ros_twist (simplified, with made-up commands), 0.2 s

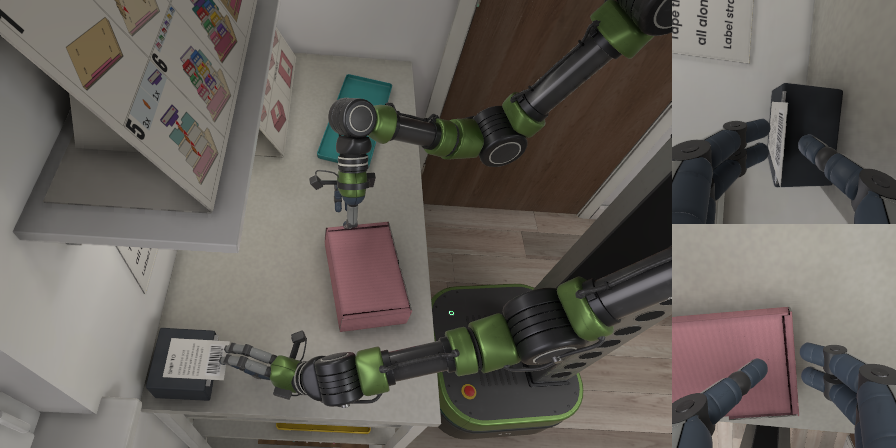R 582 -99 934, 3 1 -100, 8 -100 0, 28, tips 0 -23 145, 12 22 147, -12 22 146. L 824 193 877, 92 -36 -17, -17 2 -99, 24, tips 0 21 145, 12 -20 146, -12 -20 146. Base. Camera 711 508 1823, -10 -55 -83, -99 8 7

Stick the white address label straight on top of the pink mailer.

right_twist: {linear: {x: 0.000, y: 0.000, z: 0.000}, angular: {x: 0.00, y: 0.00, z: 0.00}}
right_gripper: {position: 0.028}
right_thumb: {thumb_x: 0.000, thumb_y: 0.000, thumb_z: 0.000}
right_index: {index_x: 0.000, index_y: 0.000, index_z: 0.000}
right_middle: {middle_x: 0.000, middle_y: 0.000, middle_z: 0.000}
left_twist: {linear: {x: 0.030, y: -0.002, z: -0.004}, angular: {x: 0.00, y: 0.00, z: 0.00}}
left_gripper: {position: 0.024}
left_thumb: {thumb_x: 0.000, thumb_y: 0.000, thumb_z: 0.000}
left_index: {index_x: 0.000, index_y: 0.000, index_z: 0.000}
left_middle: {middle_x: 0.000, middle_y: 0.000, middle_z: 0.000}
cmd_vel: {linear: {x: 0.000, y: 0.000}, angular: {z: 0.00}}
